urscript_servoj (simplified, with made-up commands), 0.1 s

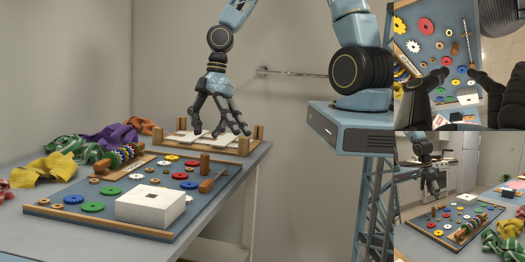R joints 61 23 47 139 -12 23 -149, 479 -82 945, 10 18 -98, -80 59 3, 41, tips 0 -36 176, 30 122 159, 0 28 178, -30 122 160. Torso joints 508. Camera 495 1294 1243, 1 -98 -22, -100 -2 4
servoj([1.0614, 0.3949, 0.8225, 2.4247, -0.2047, 0.4057, -2.6017])
rq_move(187)
set_thumb([0.000, -0.036, 0.176])
set_index([0.030, 0.122, 0.159])
set_middle([0.000, 0.028, 0.178])
set_ring([-0.030, 0.122, 0.160])
set_torso([0.508])

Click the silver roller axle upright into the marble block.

servoj([1.0190, 0.4248, 0.8328, 2.4552, -0.2404, 0.3545, -2.6164])
rq_move(207)
set_thumb([0.000, -0.033, 0.176])
set_index([0.030, 0.125, 0.157])
set_middle([0.000, 0.029, 0.179])
set_ring([-0.030, 0.125, 0.157])
